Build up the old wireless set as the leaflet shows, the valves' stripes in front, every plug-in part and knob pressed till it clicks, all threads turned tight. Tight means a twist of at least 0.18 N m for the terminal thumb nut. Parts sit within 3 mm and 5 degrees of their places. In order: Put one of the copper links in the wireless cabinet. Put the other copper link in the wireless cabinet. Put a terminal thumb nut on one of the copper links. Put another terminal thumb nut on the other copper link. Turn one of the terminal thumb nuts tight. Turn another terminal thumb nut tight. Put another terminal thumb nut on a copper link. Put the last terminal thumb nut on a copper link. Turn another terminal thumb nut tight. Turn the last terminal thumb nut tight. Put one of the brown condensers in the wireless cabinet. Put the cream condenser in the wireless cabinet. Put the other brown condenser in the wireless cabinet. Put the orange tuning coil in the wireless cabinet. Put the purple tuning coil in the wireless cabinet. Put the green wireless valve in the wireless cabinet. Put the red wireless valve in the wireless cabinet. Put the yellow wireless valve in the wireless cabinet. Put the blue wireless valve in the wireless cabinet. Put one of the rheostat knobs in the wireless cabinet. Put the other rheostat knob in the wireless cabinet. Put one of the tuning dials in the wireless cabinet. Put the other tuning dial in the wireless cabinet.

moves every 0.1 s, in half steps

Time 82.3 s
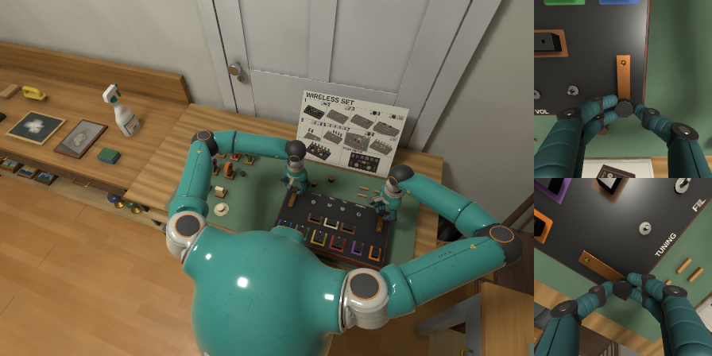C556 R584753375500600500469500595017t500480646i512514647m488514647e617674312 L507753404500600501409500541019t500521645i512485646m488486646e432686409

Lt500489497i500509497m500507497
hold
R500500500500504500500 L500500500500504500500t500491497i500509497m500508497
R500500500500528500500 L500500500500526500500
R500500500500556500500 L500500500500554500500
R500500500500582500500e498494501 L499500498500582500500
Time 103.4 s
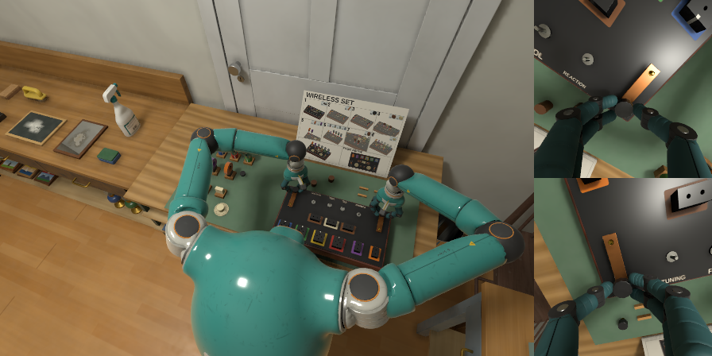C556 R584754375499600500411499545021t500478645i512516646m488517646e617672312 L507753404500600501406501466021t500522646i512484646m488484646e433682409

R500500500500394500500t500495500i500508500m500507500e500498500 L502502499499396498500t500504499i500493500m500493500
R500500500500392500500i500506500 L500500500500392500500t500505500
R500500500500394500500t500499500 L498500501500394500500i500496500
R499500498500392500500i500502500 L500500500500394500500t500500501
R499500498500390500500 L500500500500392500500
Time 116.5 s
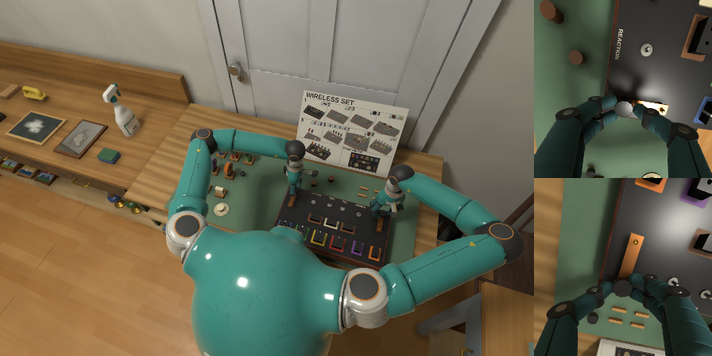C556 R584754375499600499400499502021t500478645i512516646m488516646e617672312 L507754404501600500476501403020t500522645i512484647m488486646e432683409

R503462503500494500500t500492500i500511500m500510500 L500462500t500508500i500490500m500488500
R517458523502476499500t500495500i500509500 L494444502t500505500i500491500m500488500
R533468548502456499500t500498500 L486432503t500502500m500491500
R547486574499438498500e483504545 L470420511
R556506588499430498500e476516562 L449418519498500501500m500499500
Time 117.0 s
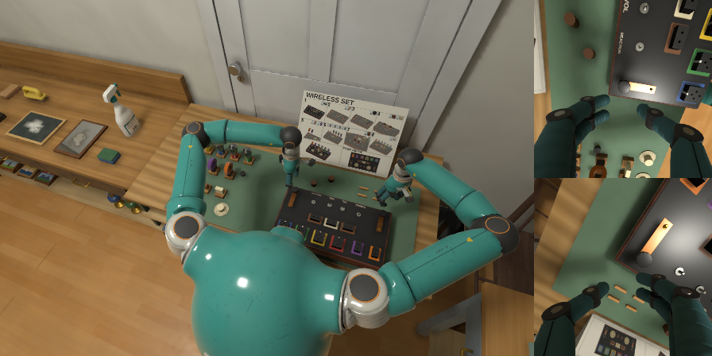C556 R590745385499600499404499472036t500473645i512525646m488525646e615670316 L504738405501600501476501403036t500527645i512474647m488474646e428674408

R560526593502424499500 L427430527
R557546583502426499500 L416454532
R545560564502434499500 L418470531
R528568541501444497500 L426484525
R516564520501458497500 L439492521e444490482
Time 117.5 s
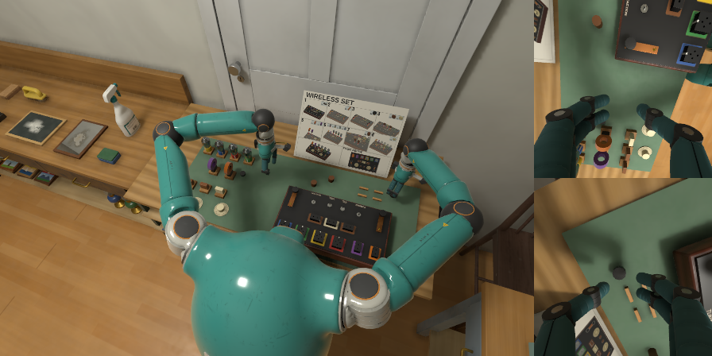C556 R603759405499600499442499419035t500473645i512526646m488526646e608682332 L482726414501600500476500403036t500527645i512474647m488474646e408669404

R507550508502472499500 L455496517500500500500e460490485
R503530501502486499500 L476500509
L493500503
hold
hold
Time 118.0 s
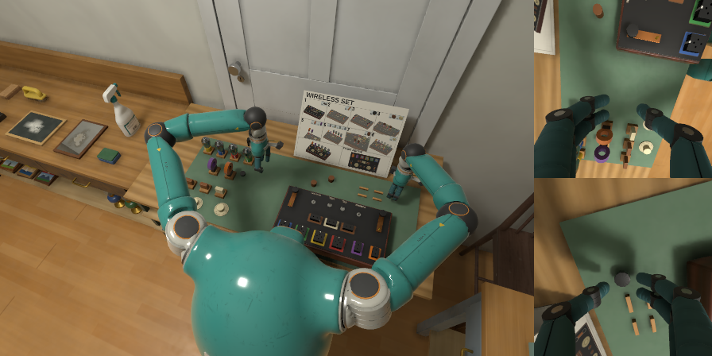C556 R604764405499600500449500414035t500473645i512526646m488526646e607686333 L477725415501600500476500403036t500527645i512474647m488474646e402667402

R504514499
R504528499500498500500
R502530499
R502520499
R500510500
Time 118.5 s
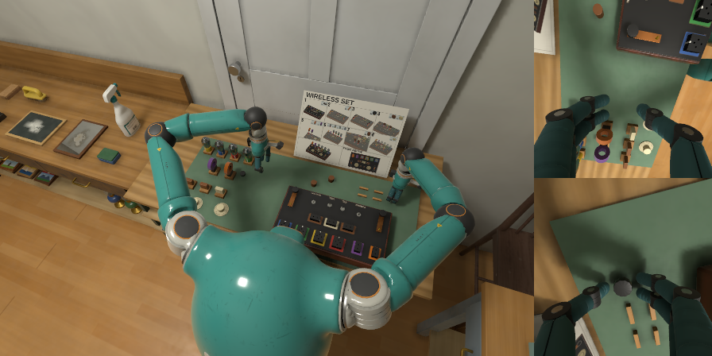C556 R605770405499600500450499413035t500473645i512526646m488526646e606688334 L477725415501600500476500403036t500527645i512474647m488474646e403667402

R500504500
hold
hold
Rt500503500i500496500m500496500 L485502512500466500500
L472502523500432500500
Rt500504500i500496500m500495500 L466502528500418500500
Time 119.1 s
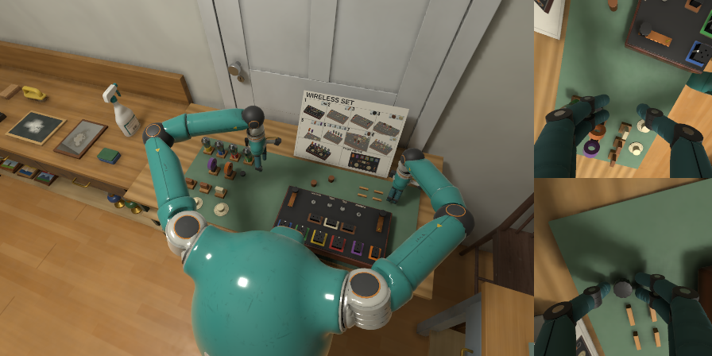C556 R605770405499600500450500413033t500474645i512524646m488524646e606689334 L475726417501600500493500400036t500527645i512474647m488474646e400667401

Rt500503501i500496500m500495500 L466504528500416500500
Rt500503501i500496500m500496500 L468506529500416500500
Rt500504500i500496500m500496500 L468508529498416501500e481496490
Rt500505500i500496500m500496500 L467510527498416501500e483492489
R500496500t500505500i500496500m500496500 L467510527501416502500
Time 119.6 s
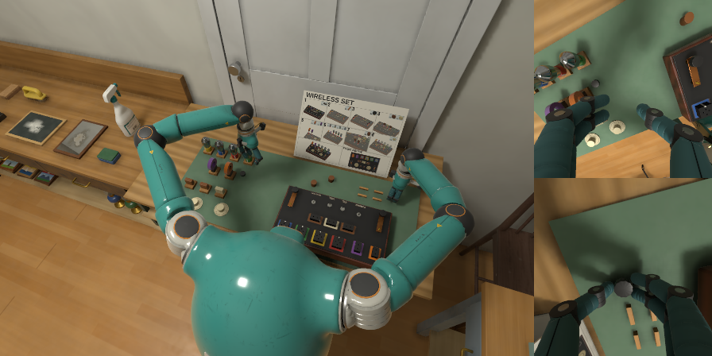C556 R605770405499600500450500413021t500480645i512518646m488518647e606689334 L465727426501600500571499429036t500527645i512474647m488474646e395666399

R500480500t500499500i500496500m500501500 L469514525501416502500
R500460500t500499500i500496500 L471518526500418500500
R497440499t500504499i500499500m500497499 L470520524500418500500
R496424495t500510497i500497499m500493498 L472524523501418502500
R496406489t500511497i500497498 L474528522501416502500
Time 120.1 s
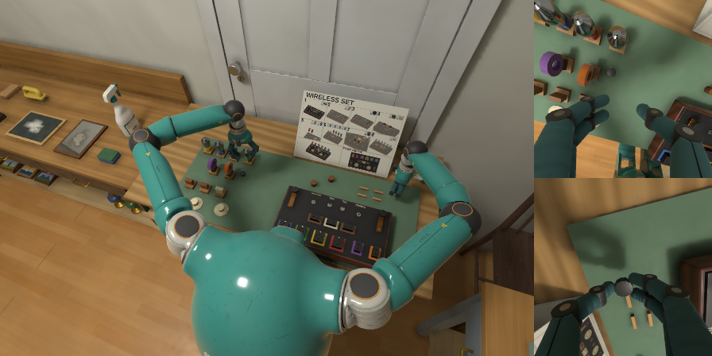C556 R604758405499600500450500413018t500481646i512516647m488517647e608682332 L457732432500600500600500499036t500527645i512474647m488474646e391668397

R494396479i500494498m500493498 L477530519500416500500
R487390464t500509497m500492498 L478532517500416500500e492504496
R479394450t500510496i500492497m500491497 L482534515500418500500e495502498
R475408434t500511496i500491497m500490497 L484536515500418500500
R471430423t500513495i500491496m500489496e521452430 L487540511500418500500
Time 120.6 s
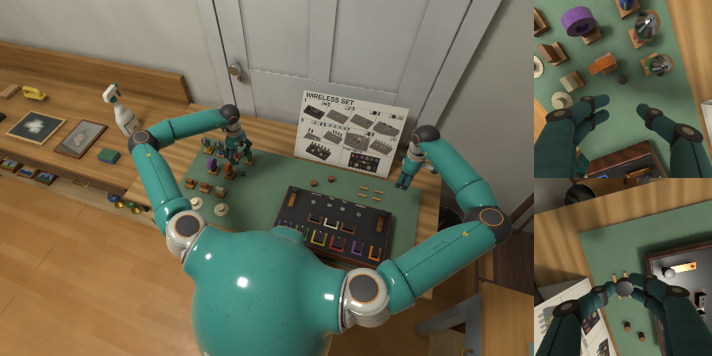C556 R601732395500600501450501413017t500483645i512515646m488517647e613668320 L452740437501600500577500564036t500527645i512474647m488474646e390670396

R471454421 L490540508501416502500
R472472425 L492540507501416502500
R477488438 L495542504502416499500
R483494455 L497544503502420499500
R488498474t500511496i500493498m500491497 L496552501500438500500
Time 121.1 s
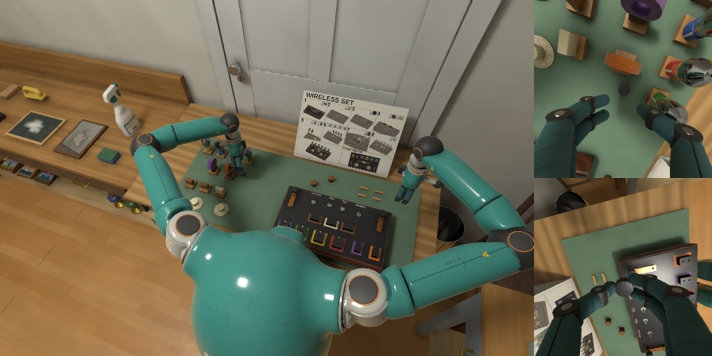C556 R593723375500600500450500413016t500483645i512515646m488517646e617662304 L450753438501600501503499600036t500527645i512474647m488474646e390674397

Rt500509497i500495499m500492498 L499558503500460500500
L501556502500480500500
Ri500494498 L500546500
L500528500
hold
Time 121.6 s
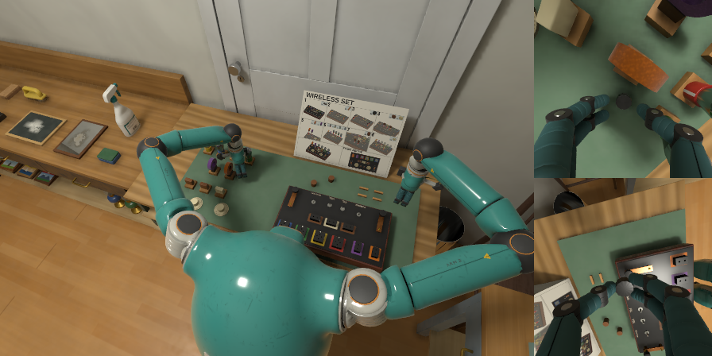C556 R593723374500600500450500413017t500483646i512516646m488517647e617662304 L450766439501600500484500599036t500527645i512474647m488474646e391680399

L500500500
hold
L500502500
L498512501
L498524501
L498526501
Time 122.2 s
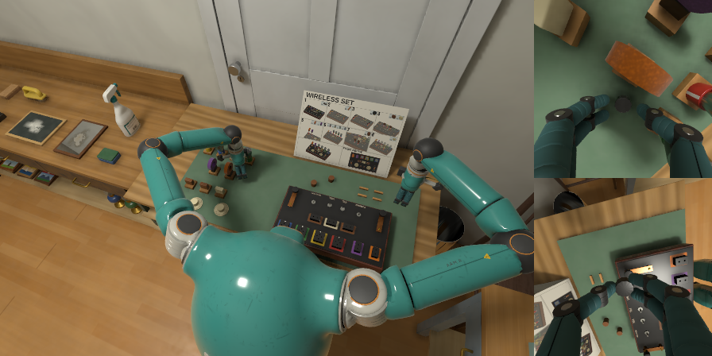C556 R593723374500600500450500413017t500483646i512515646m488517647e617662304 L450768439501600501484500599036t500527645i512474647m488474646e392681399

L500520500e506502504
L500510500
hold
hold
hold
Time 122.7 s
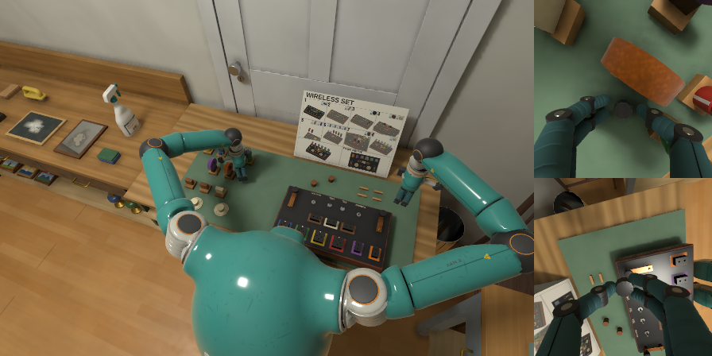C556 R593723374500600500450500413017t500483646i512515646m488517647e617662304 L450771439501600501484500599036t500527645i512474647m488474646e392682399

R487502488500466500500 Lt500496500i500504500m500503500
R474504476500434500500 Lt500495500i500505500m500504500
R470508471502420499500 Li500505500
R471512473502418499500t500510496i500493497m500490496e501498487 Lt500495500i500505500m500504500
R471518474500418500500i500492497 Lt500495500i500505500m500504500
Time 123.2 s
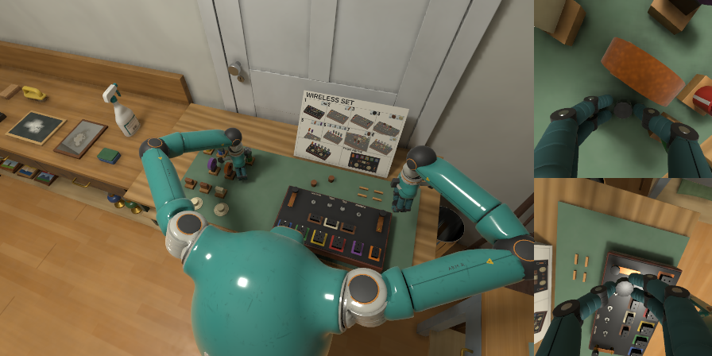C556 R588724369500600501495501400017t500482646i512515646m488517647e618662301 L450771439501600500484500599028t500522645i512479647m488477646e392682399

R474522476500420500500t500512496m500489496 Li500505500m500504500
R477528479500422500500t500513495i500491497m500489496 Lt500495500i500505500m500504500
R480532482500420500500 L500498500t500495500i500505500m500504500
R484536485500420500500 L502482499t500499500i500501500m500499500
R487540488500418500500e501508502 L504462499500496500500t500495498i500504498m500503499
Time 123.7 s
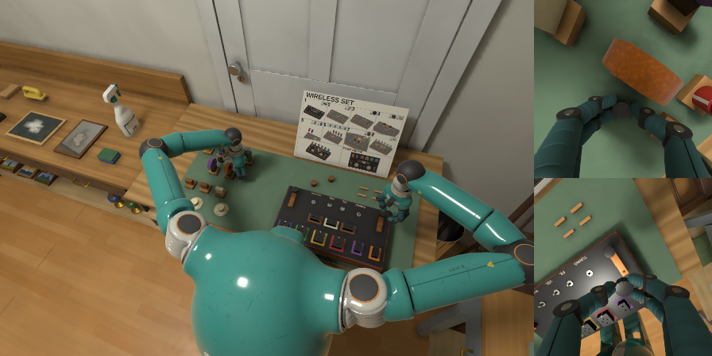C556 R581731364500600501564500423016t500482646i512515646m488517646e619665299 L450770439501600500484500599019t500518646i512483647m488481647e392681399

R490542491500418500500 L510442492500492500500t500490495i500508496m500507497
R493540494500420500500 L519432482500488500500t500487495i500510496m500510497
R495544493498420501500 L536432465498484501500
R497542497501424502500 L554432450498482501500i500510497m500510497
R497542499500436500500 L570442435498480501500
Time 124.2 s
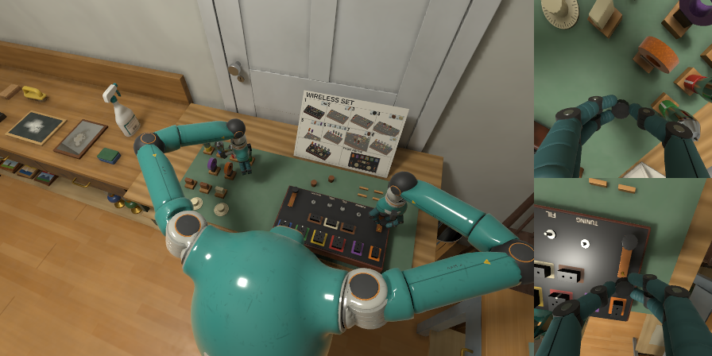C556 R579743362499600500599501488016t500482646i512515646m488517646e620669300 L456754433501600500474500596016t500516645i512484646m488481646e392673398

R499538498500452500500 L581454425500478500500
R500524500500474500500 L586468421500478500500
L586476421498480501500
R500500500 L587484418498480501500e571488525
L589490418500478500500
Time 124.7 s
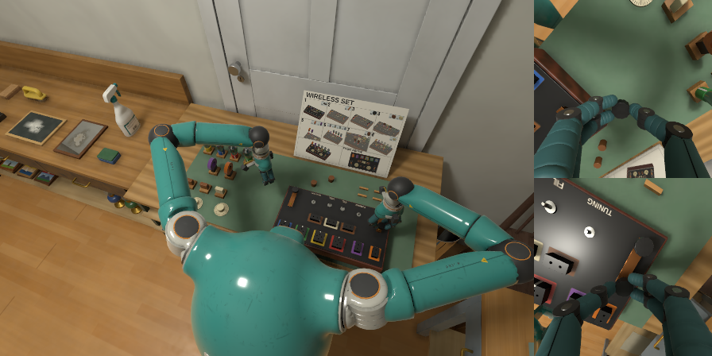C556 R579749362499600500598501518016t500482646i512515646m488517646e620672302 L478744413501600500456500590016t500516645i512485646m488482646e406670404

L586494421500478500500
L582498427498480501500
L571508437498482501500
L554520450499486498500
L533530468499490498500
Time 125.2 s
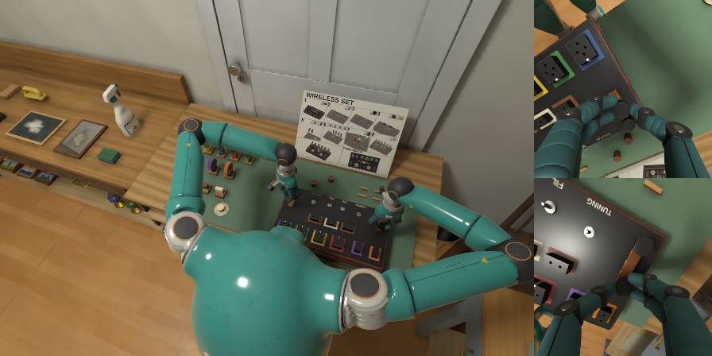C556 R579749361499600500598501517016t500482646i512515646m488517646e620672301 L500745392500600500439500580016t500516645i512485646m488482646e428671408

L516536485500494500500
L505526496
hold
L500500500499500498500
hold
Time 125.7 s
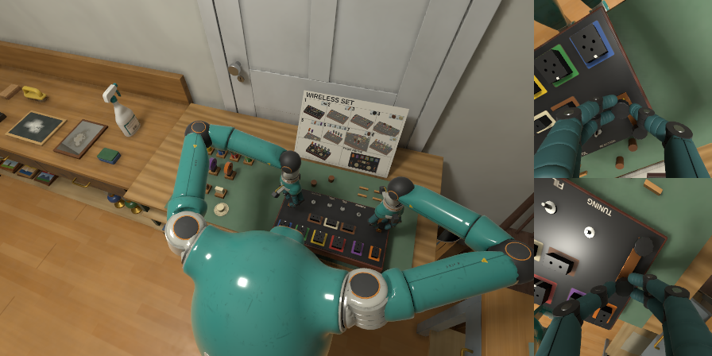C556 R579749362499600500598501517016t500482646i512515646m488517646e620672301 L502750390500600500437500578016t500516645i512485646m488482646e431674408

hold
L496500501
L492502501501500497500
L494504500
L498508501
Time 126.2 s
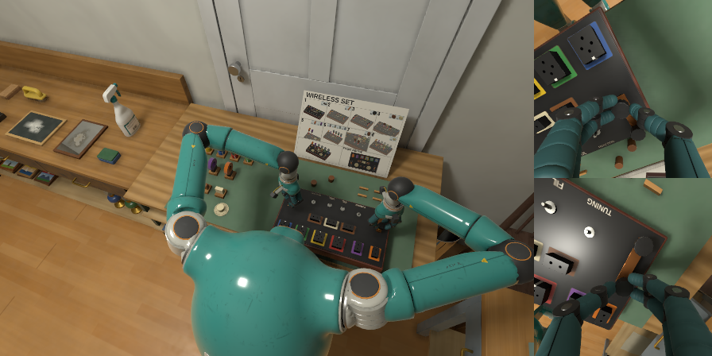C556 R579749361499600500598501517016t500482646i512515646m488517646e620672301 L501750390502600500437501578016t500516645i512485646m488482646e429674408

L500510500
L500510500
L500510500
L500508500
hold
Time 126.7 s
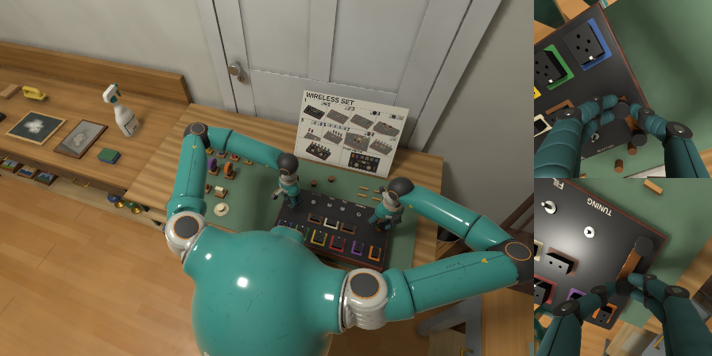C556 R579749361499600500598501517016t500482646i512515646m488517646e620672301 L501753390502600500437501578016t500516645i512485646m488482646e429676408

L500502500
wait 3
R499504498
R497506499497500499500
R497508499
R500508500
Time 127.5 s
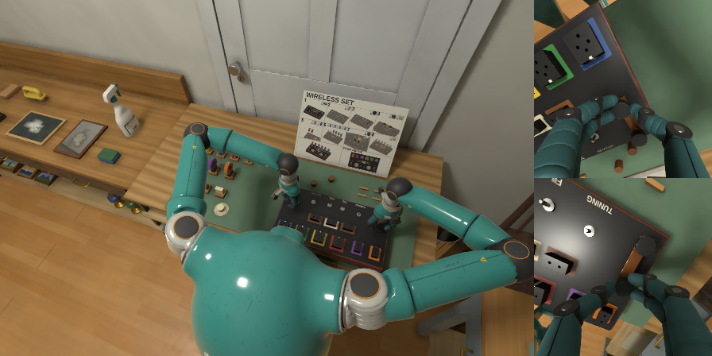C556 R579750361500600499598501517016t500482646i512515646m488517646e620672302 L501753390502600500437501578016t500516645i512485646m488482646e429676408

R500508500
R500508500
R500508500
R500508500
hold
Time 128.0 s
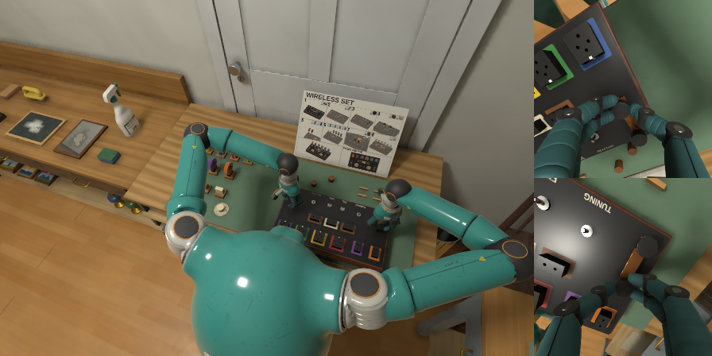C556 R579752361500600499598500517016t500482646i512515646m488516646e620673303 L501753390502600500437501578016t500516645i512485646m488482646e429676408

R500500500 L500500500
hold
R499500498
hold
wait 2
R499500498500512500500m500488496 L500500500500512500500t500487495m500510497
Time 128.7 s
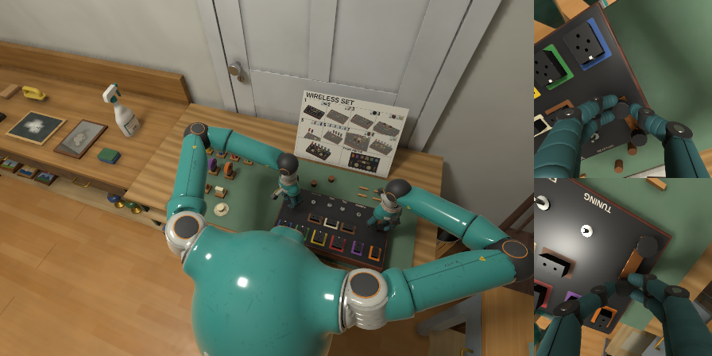C556 R579752361500600499599500516016t500482646i512515646m488516646e620673303 L501753390502600500438501578016t500516645i512485646m488482646e429676408

R499500498500524500500t500514494 L500500500500524500500t500486494i500510496m500511496
R499500498500542500500 L501500502500542500500
R499500498501560502500t500515494 L501500502500562500500
R499500498501570502500 L503500501500582500500
R499500498500574500500 L503500501500598500500e504496500
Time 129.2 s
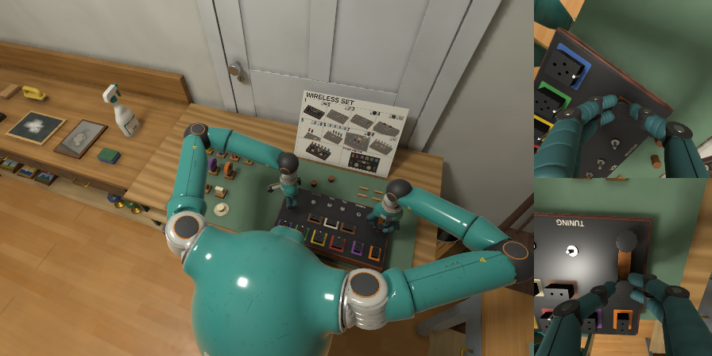C556 R579752361499600500597501475016t500482646i512515646m488516646e620674302 L501753390502600500479501598016t500516645i512485646m488482646e429677409

R499500498500576500500 L503500501500606500500
R499500498500574500500 L503500501500606500500
R499500498500574500500e498494501 L502500499500606500500
R499500498500574500500 L502500499502608499500
R499500498500576500500 L504500499502608499500
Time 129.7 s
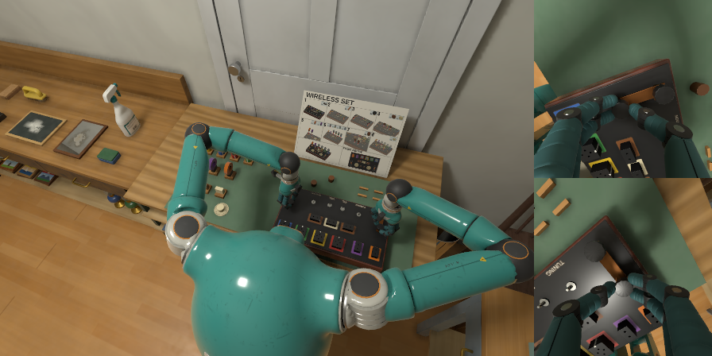C556 R579752362500600500554500416016t500482646i512515646m488516646e620673302 L502753390501600499577500564016t500516645i512485646m488482646e430676408

R499500498500576500500 L504500499500606500500e508496499
R499500498500576500500 L504500499500606500500
R499500498500574500500 L501500497500608500500
R499500498500574500500 L501500497500608500500
R499500498500574500500 L501500497500606500500
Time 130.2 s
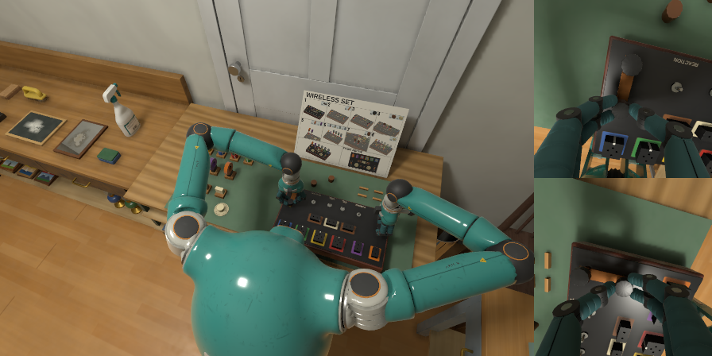C556 R579752361500600500488500401016t500482646i512515646m488516646e620674302 L502753390500600500596500471016t500516645i512485646m488482646e431676408

R499500498500576500500e499494498 L501500497502606499500e504494500
R499500498500576500500 L499500496502606499500
R499500498500576500500 L499500496500608500500
R497500499500574500500 L499500498500608500500
R497500499500574500500 L499500498500608500500
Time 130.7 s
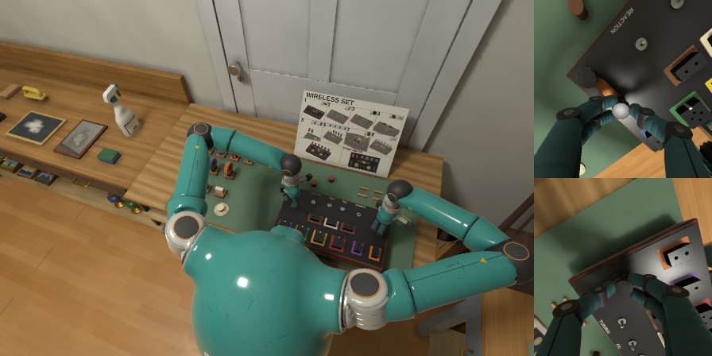C556 R579752361500600500427500431016t500482646i512515646m488516646e620674302 L502753389500600501528501404016t500516645i512485646m488482646e432676408

R497500499500572500500 L497500499500606500500e500494500
R497500499502574499500 L497500499500606500500
R497500499502574499500e498494501 L497500499500606500500
R497500499500574500500 L497500499500608500500
R497500499500574500500 L498500501500608500500
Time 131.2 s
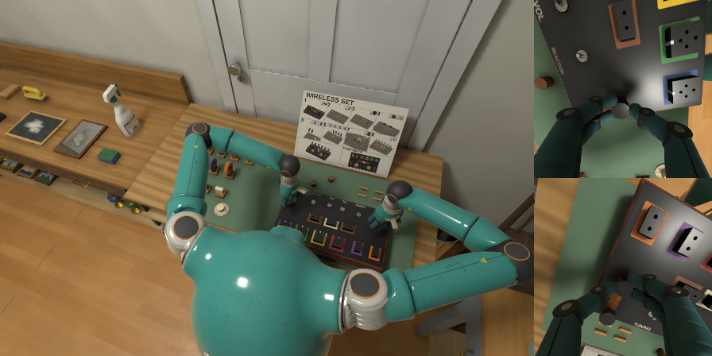C556 R579752361500600500400500493016t500482646i512514646m488516646e620673301 L502753389501600501435502424016t500516645i512485646m488482646e431675408

R497500499500572500500 L498500501501606502500
R498500501500574500500 L498500501501606502500e500494500
R498500501500574500500 L498500501500606500500
R498500501500568500500 L499500503500600500500
R500500500500542500500 L499500503500562500500
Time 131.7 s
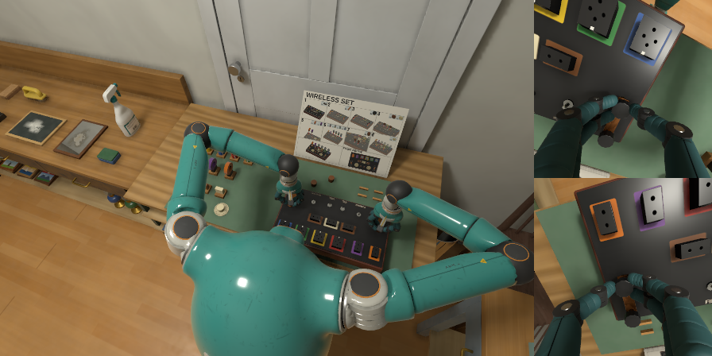C556 R579752361500600500414500551016t500482646i512514646m488516646e620674301 L501753389502600501400502500016t500516645i512485646m488482646e430675408

R500500500 L500500500500524500500
hold
hold
Rt500511496i500493498m500491497 L500500500500498500500t500490496i500508498m500508498
R500500500500496500500t500504499i500498499m500497499 L500500500500494500500t500496499i500503499m500503499
